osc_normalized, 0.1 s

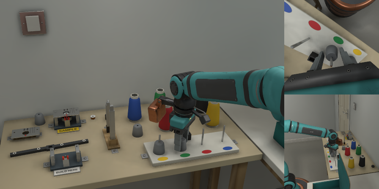R 540 -58 39, 0 0 -100, -45 89 0, 50. Camera -184 581 734, 74 -48 -47, -54 -84 1

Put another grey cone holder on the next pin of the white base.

[0.003, 0.000, 0.006, 0.000, 0.000, 0.000, 0.09]
